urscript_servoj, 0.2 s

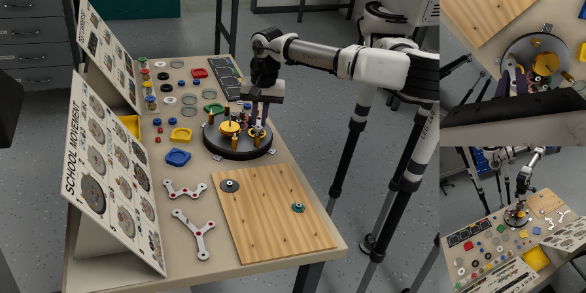R joints -74 105 88 135 77 81 -130, 576 31 100, -1 0 -100, 94 -35 -1, 13. Torso joints 656. Base. Camera 920 881 702, -21 -77 -61, -97 24 4
servoj([-1.2880, 1.8326, 1.5295, 2.3495, 1.3453, 1.4186, -2.2649])
rq_move(225)
set_torso([0.656])
set_base([0.000, 0.000, 0.0000])

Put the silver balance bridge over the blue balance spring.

servoj([-1.2863, 1.8289, 1.5406, 2.3516, 1.3564, 1.4127, -2.2675])
rq_move(254)
set_base([0.000, 0.000, 0.0002])
